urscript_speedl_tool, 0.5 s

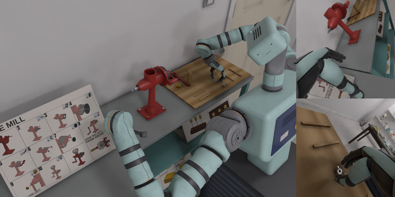R 379 925 1205, 1 100 0, 87 -1 -49, 28, tips 13 19 104, 20 60 106, 5 60 105. L -73 796 679, 0 100 0, -1 0 -100, 81, tips 13 10 103, 18 -89 104, 3 -89 105. Base. Camera 1779, 0 67 75, 100 0 0

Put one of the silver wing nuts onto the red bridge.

speedl(in_tool([0.001, 0.000, 0.016, 0.00, 0.00, 0.00]), a=5) # right
rq_move(181) # right
set_thumb([0.000, 0.009, 0.000]) # right
set_index([0.000, -0.012, 0.000]) # right
set_middle([0.000, -0.009, 0.000]) # right
speedl(in_tool([0.000, 0.000, 0.000, 0.00, 0.00, 0.00]), a=5) # left
rq_move(0) # left
set_thumb([0.000, 0.000, 0.000]) # left
set_index([0.000, 0.000, 0.000]) # left
set_middle([0.000, 0.000, 0.000]) # left
set_base([0.000, 0.000, 0.000])
